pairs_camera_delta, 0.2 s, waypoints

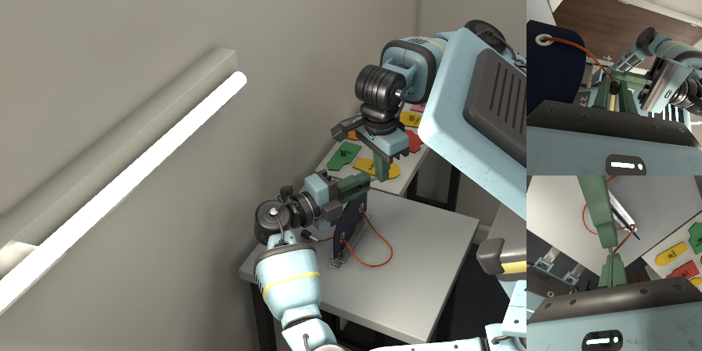R 240 -3 1251, 14 75 64, -47 -52 71, 0. L 200 14 1241, 88 -37 30, -11 -76 -64, 17. Base. Camera 969, -9 -78 -63

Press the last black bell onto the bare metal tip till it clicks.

R: position x=+1 y=-1 z=+0 rotation rx=-0.1 ry=-0.1 rz=+0.1 grip=+20 | L: position x=+4 y=-1 z=+2 rotation rx=+0.7 ry=+0.5 rz=-0.9 grip=-17 | base forward=+0 left=+0 turn_left=+0.0
